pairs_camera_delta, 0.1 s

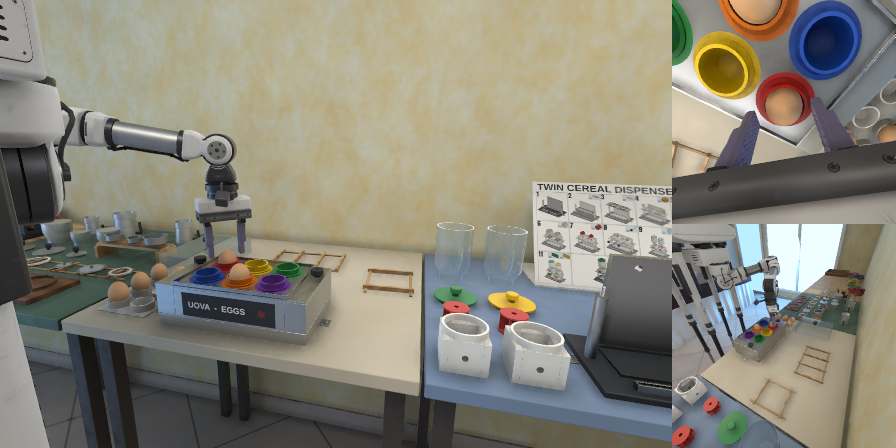R -249 59 780, -1 97 24, -86 12 -50, 57. Base. Camera 370, 1 -97 -23

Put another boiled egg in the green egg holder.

position x=-6 y=-24 z=-2 rotation rx=-0.1 ry=+0.0 rz=+0.0 | base forward=+0 left=+0 turn_left=+0.0
